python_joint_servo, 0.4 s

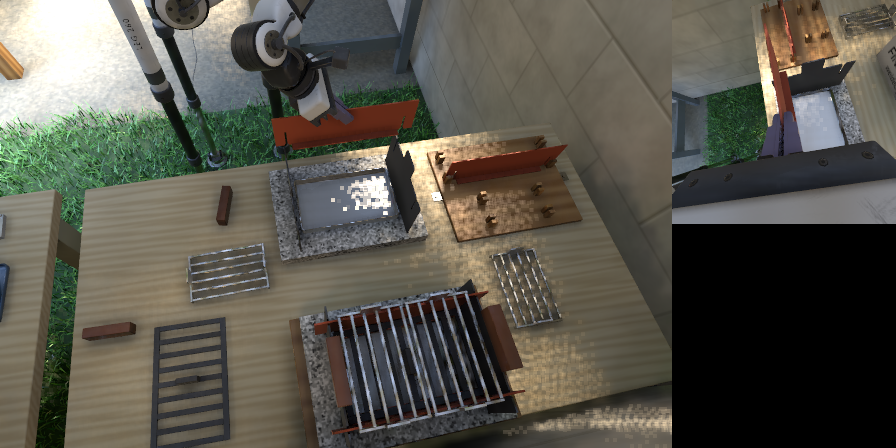R joints -97 112 80 134 98 105 -125, 538 282 227, 0 62 -78, 100 0 1, 3. Torso joints 632. Base. Camera 1037 148 824, -42 11 -90, 19 98 3
arm.servo_j([-1.701, 1.947, 1.391, 2.344, 1.719, 1.834, -2.187])
arm.gripper.move(0.003)
torso.move(0.632)
base.move(0.000, 0.000, 0.000)

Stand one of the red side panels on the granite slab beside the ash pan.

arm.servo_j([-1.678, 1.955, 1.461, 2.377, 1.746, 1.790, -2.241])
arm.gripper.move(0.000)
torso.move(0.633)
